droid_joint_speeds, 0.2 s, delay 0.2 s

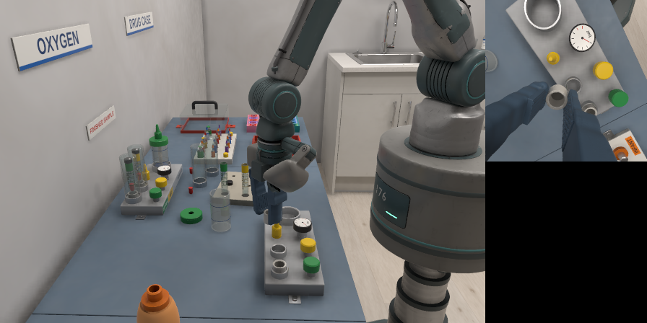R joints -11 34 118 -1 29 -12, 495 88 118, -1 -1 -100, -40 92 -1, 26. Torso joints 239. Base. Camera 722 763 549, -22 -89 -40, -97 24 -2

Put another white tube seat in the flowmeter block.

[-0.03, 0.12, 0.00, -0.01, -0.12, 0.04, 0.74, 0.000, 0.000, 0.000, 0.00]
